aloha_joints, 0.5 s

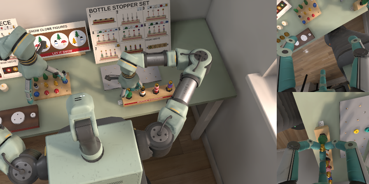R joints 88 46 -93 128 -127 106 -92, 390 -186 115, 0 0 -100, 77 -64 0, 13, tips 0 -15 131, 12 7 132, -12 7 132. L joints 119 38 -78 117 -103 131 -51, 351 153 375, 0 0 -100, 0 -100 0, 142, tips 0 82 147, 71 -41 147, -71 -41 147. Torso joints 351. Base. Camera -248 -54 1315, 45 -13 -88, -22 -98 3
[2.079, 0.658, -1.364, 2.048, -1.792, 2.286, -0.892, 1.00, 0.000, 0.082, 0.147, 0.071, -0.041, 0.147, -0.071, -0.041, 0.147, 1.543, 0.797, -1.616, 2.226, -2.216, 1.853, -1.600, 0.09, 0.000, -0.015, 0.131, 0.012, 0.007, 0.132, -0.012, 0.007, 0.132, 0.351, 0.000, 0.000, 0.000]

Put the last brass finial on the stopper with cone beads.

[2.076, 0.659, -1.364, 2.050, -1.793, 2.284, -0.890, 1.00, 0.000, 0.082, 0.147, 0.071, -0.041, 0.147, -0.071, -0.041, 0.147, 1.347, 0.785, -1.371, 2.223, -2.396, 2.100, -0.368, 0.00, 0.000, -0.009, 0.127, 0.006, 0.003, 0.128, -0.006, 0.002, 0.128, 0.352, 0.000, 0.000, 0.000]
